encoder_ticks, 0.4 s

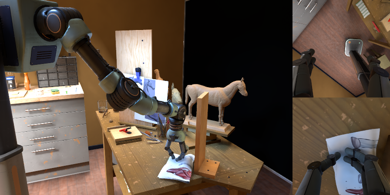R joints 4 37 59 41 -70 73, 389 -544 796, 1 0 -100, -4 -100 -1, 7, tips 0 -10 144, 12 17 146, -12 12 145. L joints 14 125 138 -55 75 -52, 313 328 1298, 0 0 -100, 0 -100 0, 126, tips 0 75 145, 12 -74 147, -12 -74 147. Torso joints 860. Camera -561 -846 1353, 87 42 -25, 43 -90 -1
2099,2474,2721,2511,1254,2874,7,0,-10,144,12,17,146,-12,12,145,2204,3474,3613,1421,2905,1462,126,0,75,145,12,-74,147,-12,-74,147,860

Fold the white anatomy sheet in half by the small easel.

2061,2464,2769,2508,1250,2905,11,0,-13,145,12,15,146,-12,15,146,2200,3487,3611,1430,2895,1456,126,0,75,145,12,-74,147,-12,-74,147,859
